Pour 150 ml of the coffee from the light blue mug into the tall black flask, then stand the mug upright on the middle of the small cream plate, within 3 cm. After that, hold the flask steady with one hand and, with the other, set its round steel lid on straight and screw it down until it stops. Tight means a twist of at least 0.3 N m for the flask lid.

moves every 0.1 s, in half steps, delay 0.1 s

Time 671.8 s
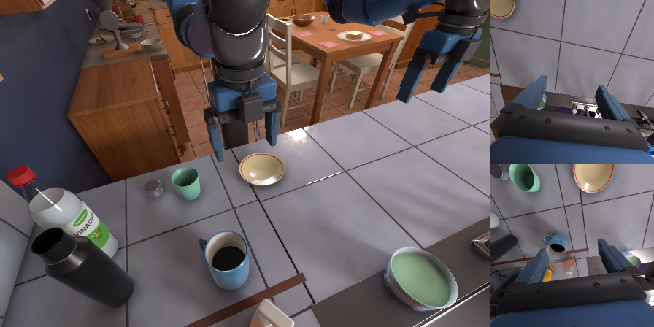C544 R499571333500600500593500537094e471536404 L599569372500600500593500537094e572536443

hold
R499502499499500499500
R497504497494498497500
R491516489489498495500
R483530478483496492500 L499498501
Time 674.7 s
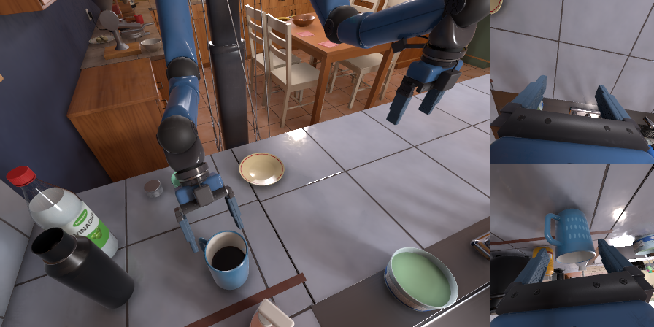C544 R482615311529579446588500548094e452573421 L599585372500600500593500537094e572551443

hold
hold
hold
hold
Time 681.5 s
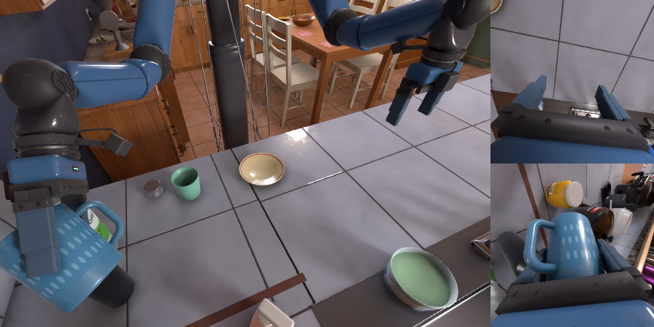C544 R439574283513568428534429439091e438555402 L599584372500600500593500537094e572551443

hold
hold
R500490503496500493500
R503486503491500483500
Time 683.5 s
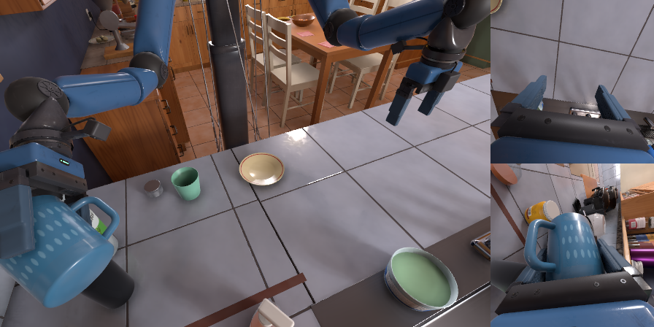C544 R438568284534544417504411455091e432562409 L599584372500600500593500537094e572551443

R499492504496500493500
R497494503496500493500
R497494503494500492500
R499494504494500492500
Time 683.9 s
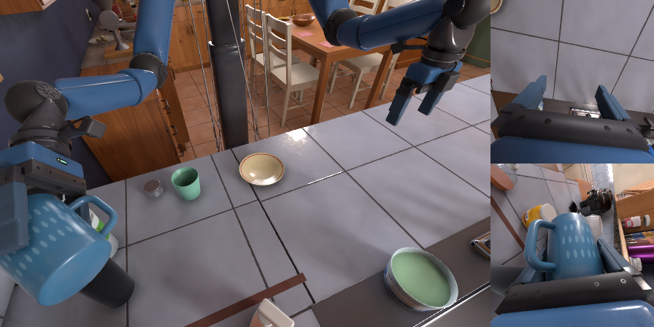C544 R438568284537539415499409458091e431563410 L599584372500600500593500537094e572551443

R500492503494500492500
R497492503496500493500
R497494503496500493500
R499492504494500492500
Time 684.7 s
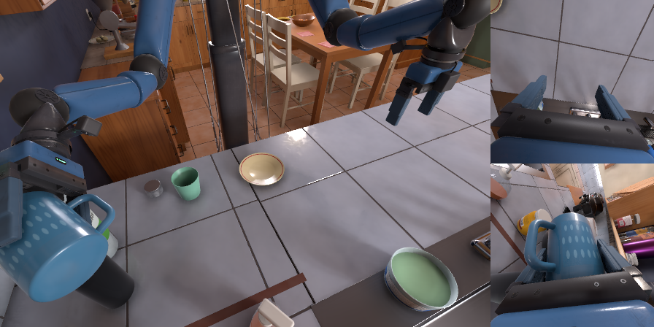C544 R437567284539532414492408462091e431564412 L599584372500600500593500537094e572551443

R503502500506498511500
R507506498510498521500
R507508498515500528500
R507510498518502531500
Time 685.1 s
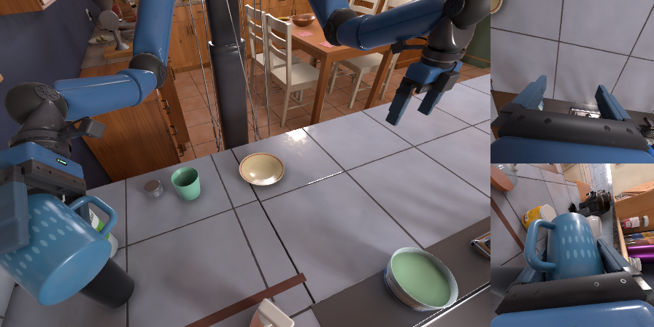C544 R438569284534544417505411455091e432562409 L599584372500600500593500537094e572551443

R506512500518502531500
R506510500518500531500
R506508500516498529500
R511502500516500529500
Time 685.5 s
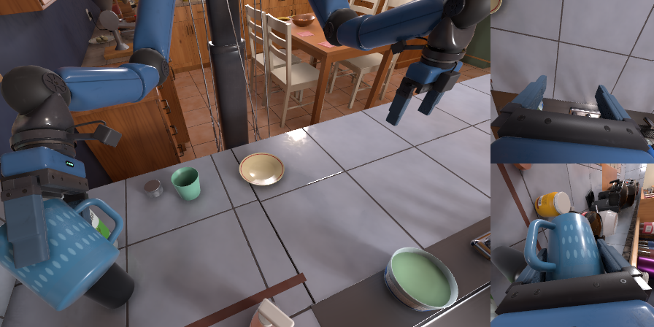C544 R439571283522561424525421444091e436558404 L599584372500600500593500537094e572551443

R531496508516500529500
R556486520515500531500
R566494544515500531500
R566504564516500529500
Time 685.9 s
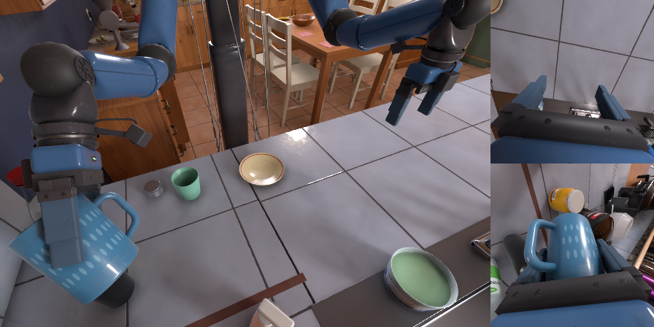C544 R449571288505573432542437435091e445556402 L599584372500600500593500537094e572551443

R562514577518498531500
R557516582516498532500
R555522587516494532500
R554524588518492531500
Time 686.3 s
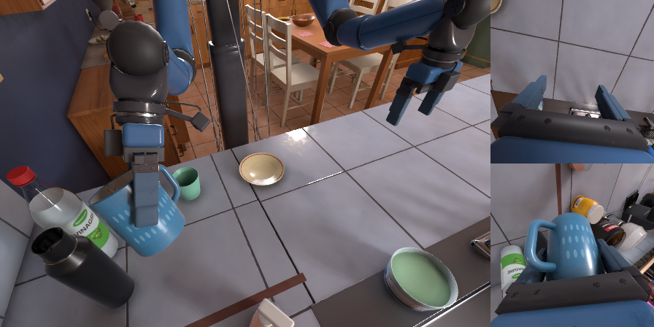C544 R462575305488580442557458429091e456563410 L599584372500600500593500537094e572551443

R554526591516490529500
R554528591513490529500
R552530590512490528500
R551530591513488527500
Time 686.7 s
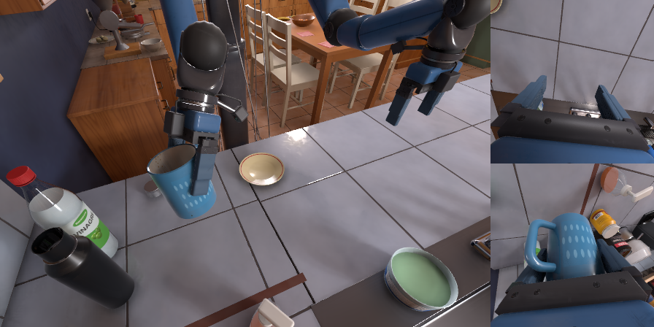C544 R474581324473582449569479430091e464570420 L599584372500600500593500537094e572551443

R548532591512488525500
R550534590509490522500
R551536588507490518500
R552538587506490514500
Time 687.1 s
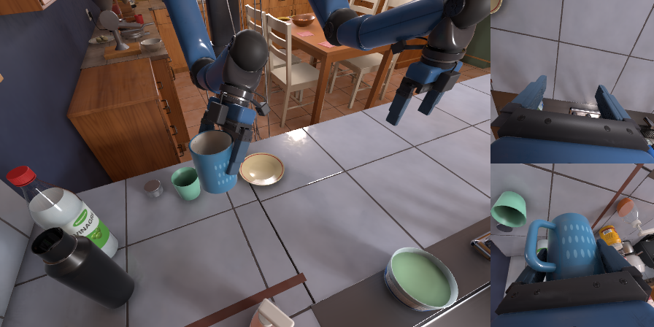C544 R484588343464580452576496435091e468577433 L599584372500600500593500537094e572551443

R554540585503488508500
R555542584500488503500
R552546584500490500500
R550550581501490499500
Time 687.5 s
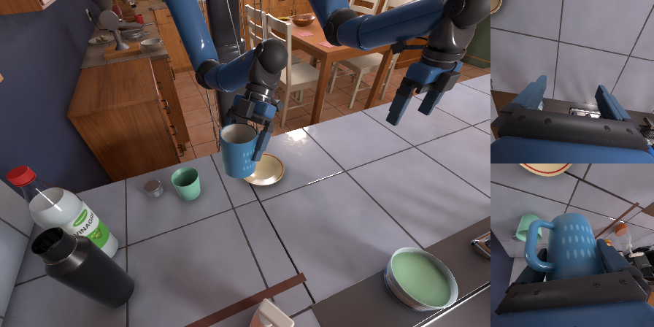C544 R496598362465579450581500442091e468582446 L599584372500600500593500537094e572551443

R548554577501490499500
R545556574500490500500
R536556563500490500500
R528554549500492500500
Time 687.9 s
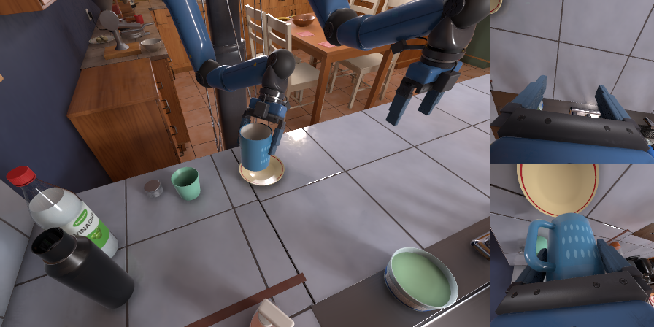C544 R506610377469579447586499448091e464586457 L599584372500600500593500537094e572551443

R518546534500494500500
R510538521500496500500
R506534511501496499500
R503532508
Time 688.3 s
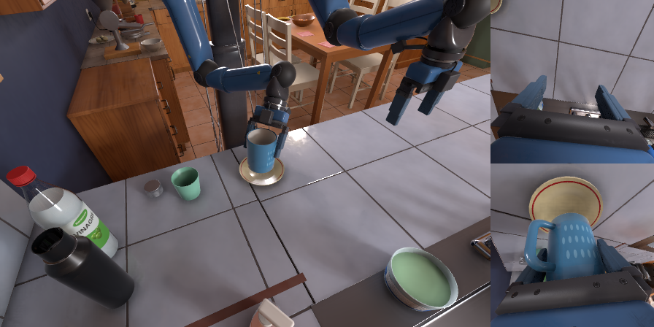C544 R509620382471579446587499451091e462587460 L599584372500600500593500537094e572551443

R501524504500498500500
R501518501
R500516503
R500516503501500501510
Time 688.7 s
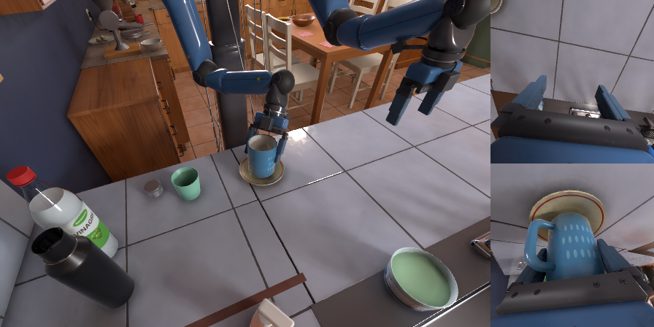C544 R509625383471579446588499452091e461587461 L599584372500600500593500537094e572551443

R500508500
hold
hold
hold
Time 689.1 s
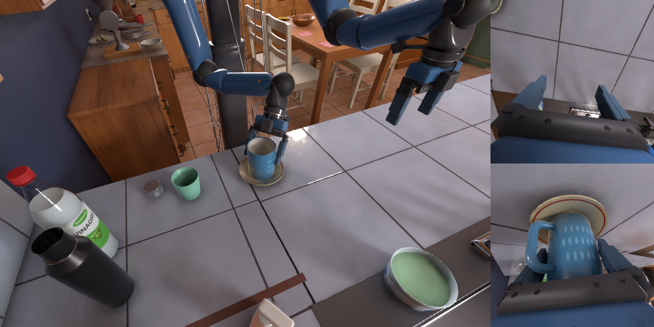C544 R509626383471579447588500452094e461587461 L599584372500600500593500537094e572551443

hold
R503488508
R509474517
R515460528
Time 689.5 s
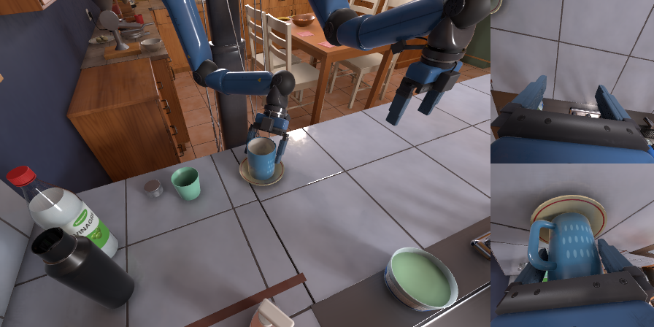C544 R510624384471579447588500452094e462587461 L599584372500600500593500537094e572551443

R518446534
R509434520496502501500
R496432496492504503500
R471444461492504503500
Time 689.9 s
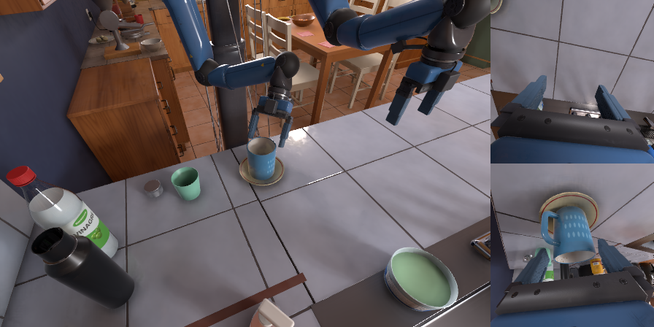C544 R512610388470577444587499451094e464587461 L599584372500600500593500537094e572551443

R448460430492504506500
R435470418490504507500
R432476418489504506500
R431478419490504504500
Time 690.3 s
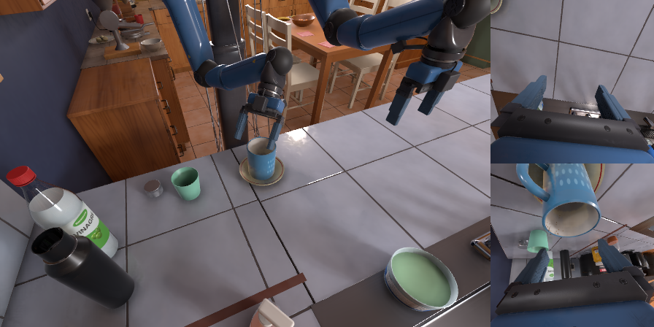C544 R499603372465572440586499449094e462586457 L599584372500600500593500537094e572551443

R429478421490506504500
R428482422489506506500
R427484423490504507500
R427484423492504506500
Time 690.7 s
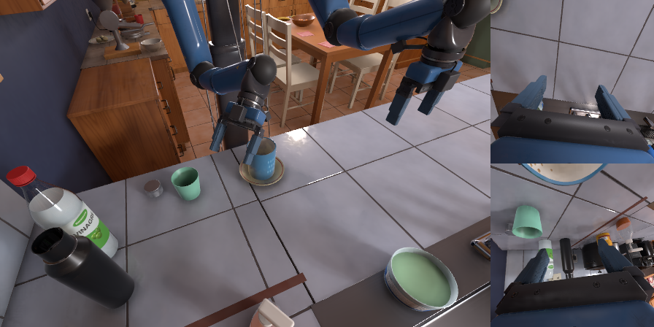C544 R483599354460567437584499445094e461585451 L599584372500600500593500537094e572551443

R424486424492504506500
R424486424492504506500
R424488426492504506500
R424486426492506506500
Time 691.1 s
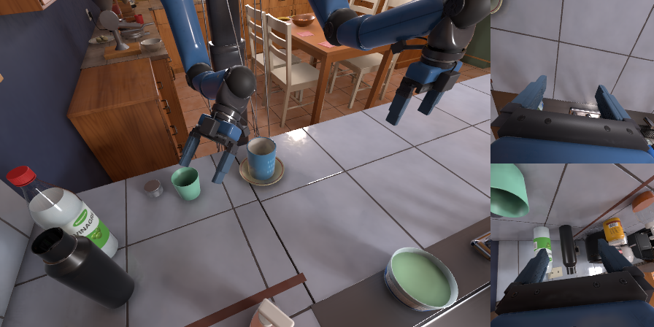C544 R466596338455561435582499443094e458584444 L599584372500600500593500537094e572551443

R424488426492506506500
R424488424492504506500
R424488424492504506500
R427488423492506506500
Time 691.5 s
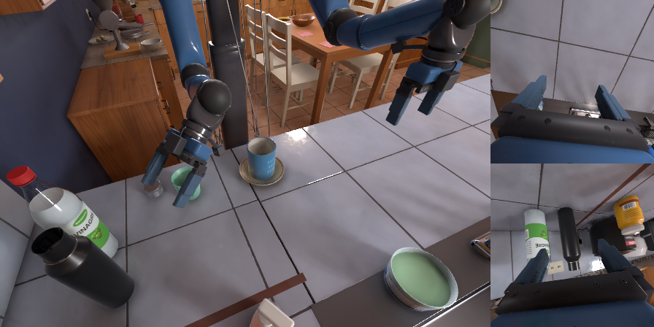C544 R449593321450555434579500439094e456580434 L599584372500600500593500537094e572551443

R428490425492506506500
R435494432492506506500
R445498442493506507500
R462502458494506506500
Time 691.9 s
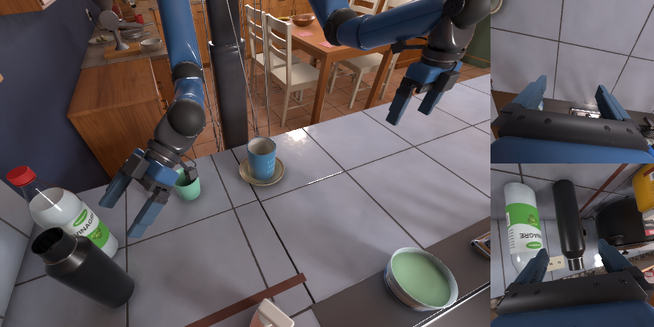C544 R435592306443549434576500435094e453574423 L599584372500600500593500537094e572551443

R478506476494504503500
R493506490
hold
hold
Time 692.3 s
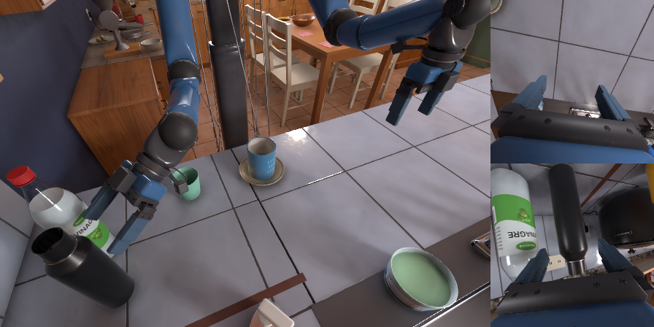C544 R432593303442547434575500434094e453572420 L599584372500600500593500537094e572551443

R494504494
R486510486
R476516476
R468524467501500501500
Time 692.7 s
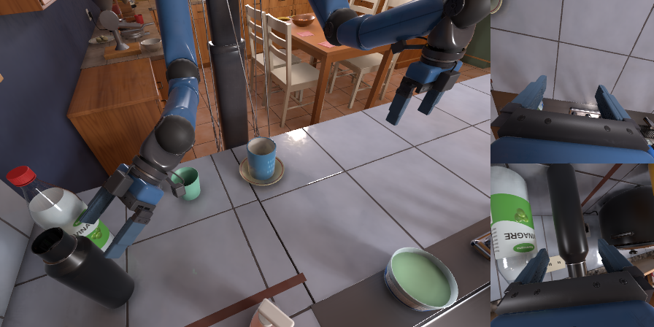C544 R429595300442547434575500434094e452570418 L599584372500600500593500537094e572551443

R467526462
R467524465
R475518474
R483512483
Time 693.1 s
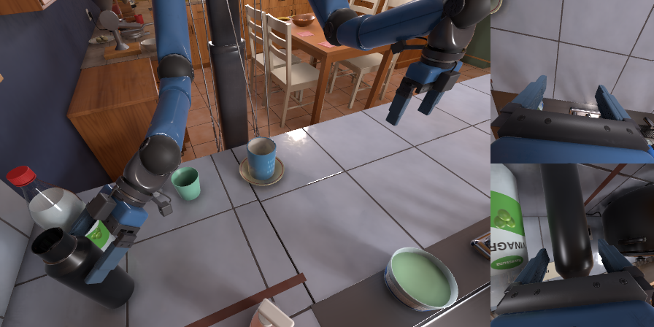C544 R422600292441547434575501434094e450564410 L599584372500600500593500537094e572551443

R493506493
hold
hold
R500498500501500499464
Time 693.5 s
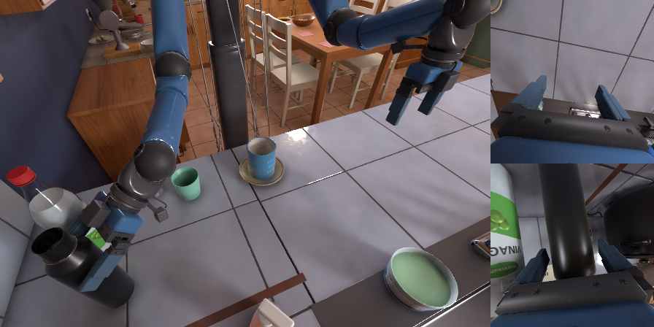C544 R421601291441547434575500434094e449563409 L599584372500600500593500537094e572551443

hold
hold
hold
R500500503
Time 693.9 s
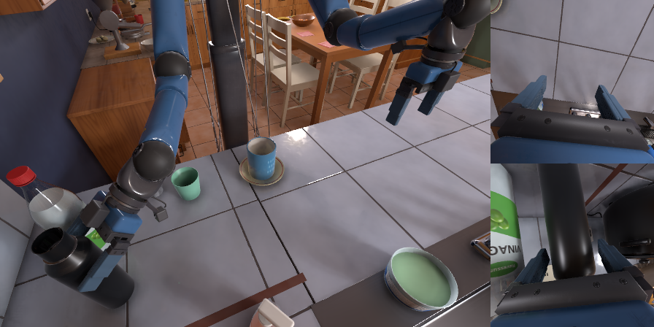C544 R421601291442547434575500434079e449563409 L599584372500600500593500537094e572551443

hold
hold
hold
R501498501
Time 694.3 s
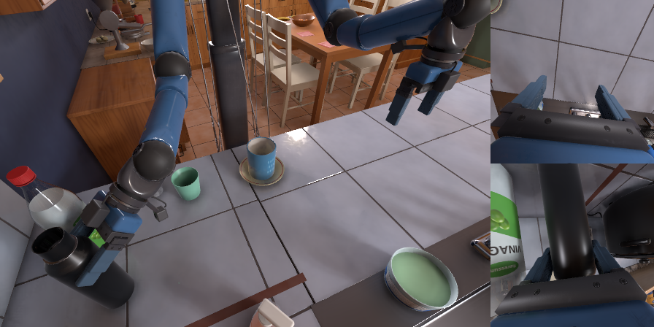C544 R421601291442547434575500434072e449563409 L599584372500600500593500537094e572551443

R506492503
R516482507500496500500
R537472511499488501500
R557470519497480500500
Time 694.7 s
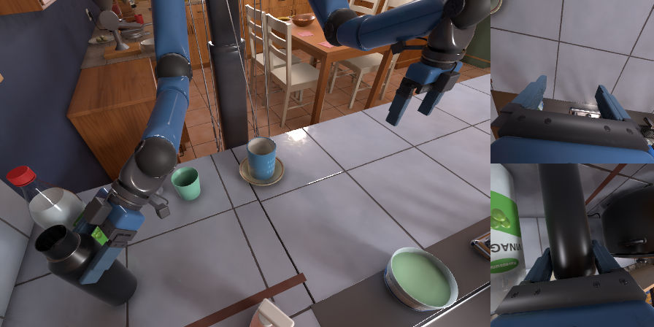C544 R425599292444548432578500437072e450566412 L599584372500600500593500537094e572551443

R575472528497472500500
R585476532499466501500
R590484534499464501500
R591488532499464501500
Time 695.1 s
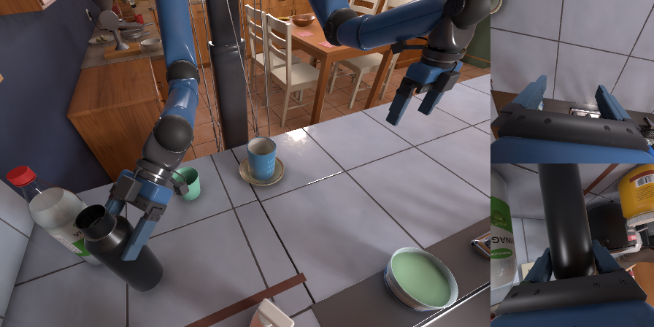C544 R443595299463548421590500457072e452575424 L599584372500600500593500537094e572551443

R593492534499464501500
R594492532497464500500
R593492534497464500500
R594492535497464500500
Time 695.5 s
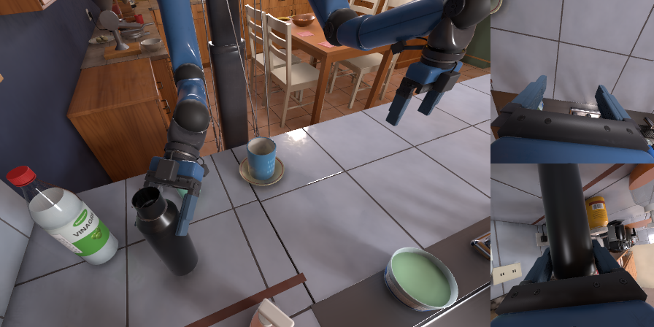C544 R464594306485548413599500483072e454580434 L599584372500600500593500537094e572551443

R594496538499464501500
R594498538500464500500
R595498537499464499500
R593500537497464500500
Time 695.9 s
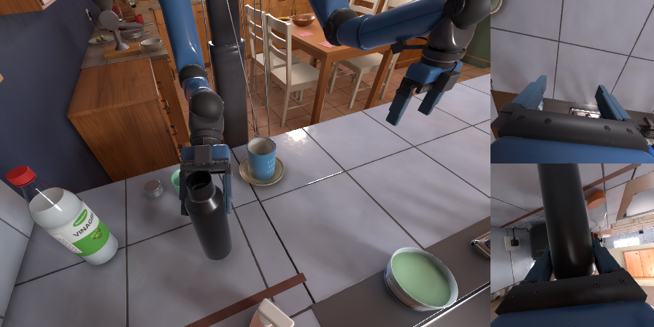C544 R484594314509548413599500510072e455583440 L599584372500600500593500537094e572551443

R594502538497464500500
R590508537500466500500
R577516533500474500500
R558524526500484500500
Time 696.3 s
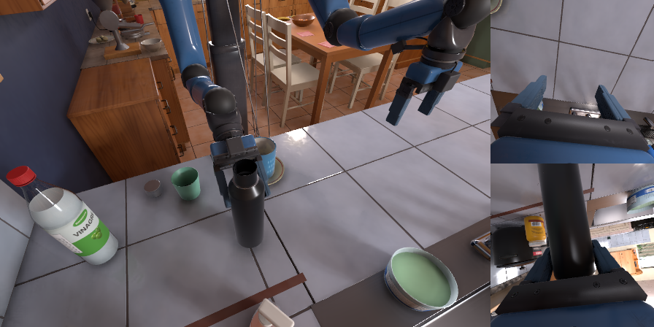C544 R503597322529547417594500533072e456584443 L599584372500600500593500537094e572551443

R533524515
R511518505499498499523
R500512503
hold
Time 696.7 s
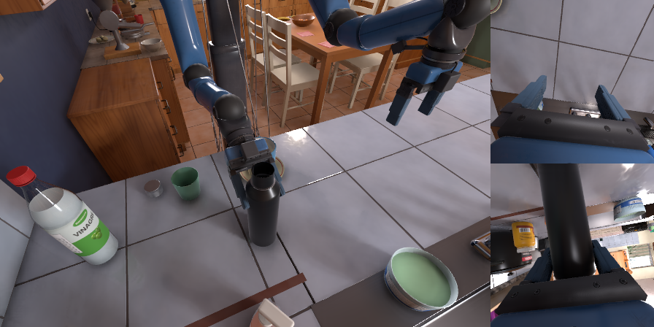C544 R508601324532547418593500536072e457584445 L599584372500600500593500537094e572551443

hold
hold
hold
R499498501 L500500500
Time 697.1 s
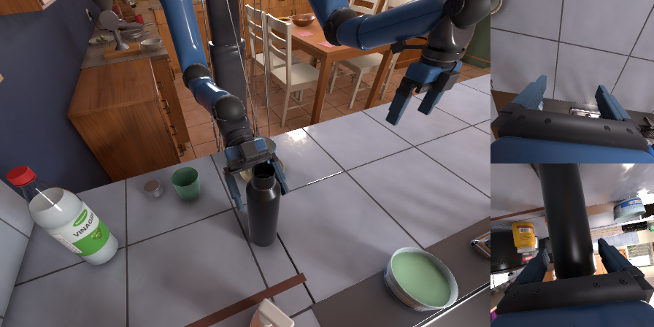C544 R508601324532547418593500536094e456584445 L599584372500600500593500537094e572551443

R496494510 L496500499497502500500
R492486523 L487502496492506500500
R485476541 L472506489486510500500
R475470554501498501497 L453510482482514502500
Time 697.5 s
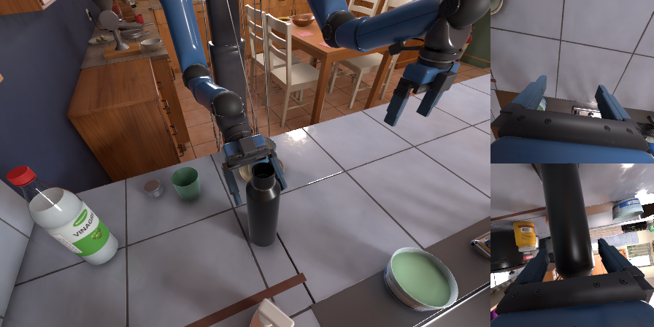C544 R506599329532547418593500536094e455586449 L596585371500600494595502533094e570554445

R463478556509496506500 L433516474475518503500
R450490552514492511493 L417520467472520503500
R433508541521488515500 L412522465472520503500
R420524531526486517496 L410522461470522502500
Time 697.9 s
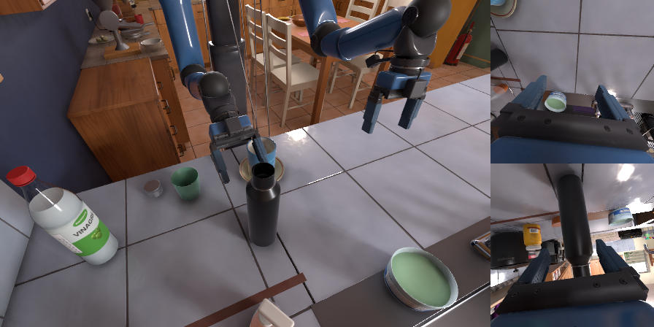C544 R495596340533557425591503542087e450588456 L580589364495597475598509517094e562562450

R410528527527486518500 L409524462470522502500
R404530530529486519495 L407522463469520503500
R400528531529486519500 L407520463469520503500
R400528531529486519496 L409520465469520503500
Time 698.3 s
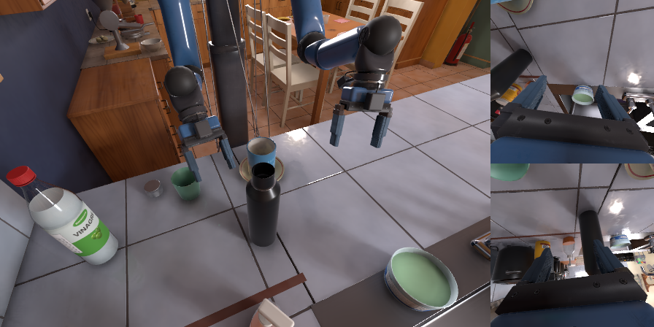C544 R475603347531575442585505552078e446588454 L559595356488589455599513499094e554570456

R399528533529486519500 L409518468469520503500
R399528533529486519496 L410518469470520502500
R399530536527486521500 L412516470469520503500
R399532536527486521500 L413516472468520502500
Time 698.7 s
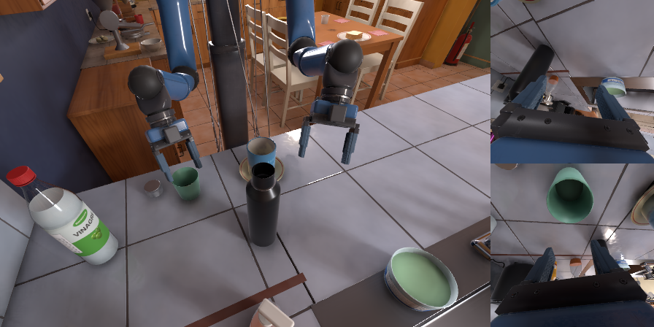C544 R453609354524589462578505562070e443587451 L539598349478576439597512481094e547574462

R400536537527488521500 L416514475468520502500
R403540537527488521500 L420512476469520503500
R411544534527488521500 L429512476469520503500
R423546531527488521500 L436510477470518502500
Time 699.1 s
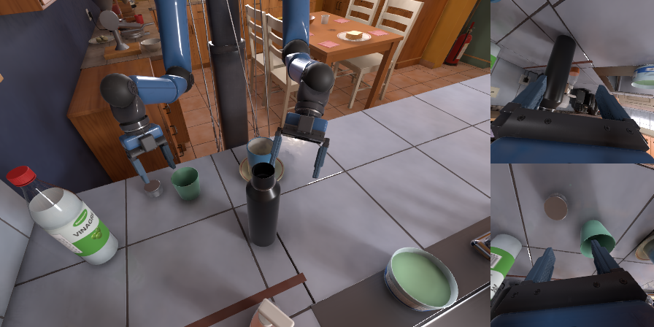C544 R432617362513597482571503570070e439586447 L522601343467560427593507464094e543576465

R444544524524490521500 L452510478473518502500
R466540515522492518500 L467508479476516502500
R483530509516494512500 L483506483482510502500
R493518504509496508500 L493504487489506500500
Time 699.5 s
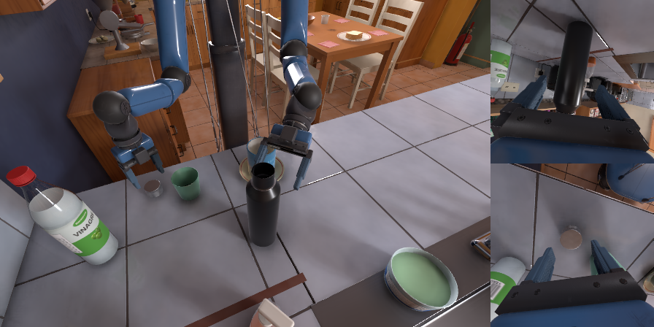C544 R424626365502600498566500575070e438584443 L514603339458546422588501453094e542576465

R499508501504498504500
L500500500499500501500
hold
hold
